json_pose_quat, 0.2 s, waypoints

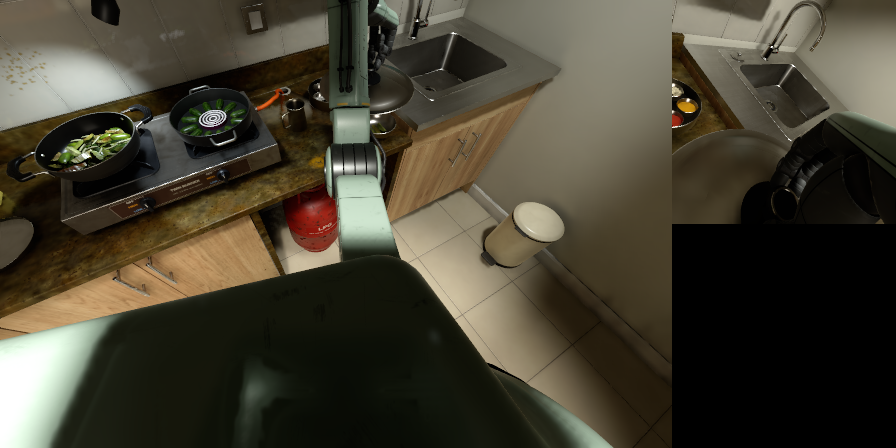R 291 724 1174, 0 0 -100, 79 62 0, 31, tips 19 31 148, 30 80 150, 8 83 149, -13 52 68. Base. Head 76 58. Camera 46 67 1526, 13 51 -85, 97 -24 0
{"arm": {"position": [0.291, 0.724, 1.174], "rotation": [0.002, 0.438, 0.899, 0.002], "gripper": 0.031, "thumb": [0.019, 0.031, 0.148], "index": [0.030, 0.080, 0.150], "middle": [0.008, 0.083, 0.149], "ring": [-0.013, 0.052, 0.068]}, "base": [0.000, 0.000, 0.000], "head": [1.328, 1.012]}

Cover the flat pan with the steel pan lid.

{"arm": {"position": [0.290, 0.724, 1.175], "gripper": 0.017, "thumb": [0.021, 0.053, 0.142], "index": [0.029, 0.069, 0.147], "middle": [0.007, 0.072, 0.145]}, "base": [0.029, 0.001, 0.070]}
